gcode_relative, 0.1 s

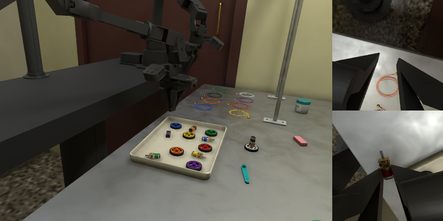R 338 33 43, -1 0 -100, 98 -21 0, 11. L 300 262 121, -15 -3 -99, 0 100 -3, 23. Camera 607 -623 296, -37 86 -35, 91 41 4

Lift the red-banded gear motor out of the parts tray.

T1 G91 G1 X-3.1 Y1.3 Z-9.9 A-0.4 B0.2 C-0.3 S0.5
T2 G91 G1 X0.0 Y0.0 Z0.0 A0.0 B0.0 C0.0 S23.2
